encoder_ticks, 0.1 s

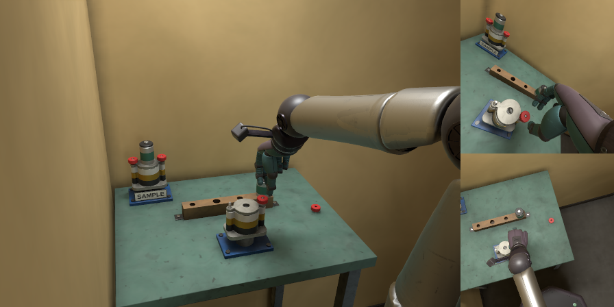R joints 53 -8 50 112 -5 37 19, 477 -9 157, 0 0 -100, 96 -29 0, 32, tips 15 23 124, 24 70 125, 6 70 126, -10 40 66, -22 40 59. Torso joints 553. Base. Camera -135 406 585, 80 -42 -43, -45 -89 2
2648,1954,2613,3325,1991,2472,2260,32,15,23,124,24,70,125,6,70,126,-10,40,66,-22,40,59,553,0,0,2048

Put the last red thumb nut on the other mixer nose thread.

2638,2023,2485,3298,2118,2444,1971,32,15,23,124,24,70,125,7,70,126,-10,40,66,-21,40,59,553,0,0,2048
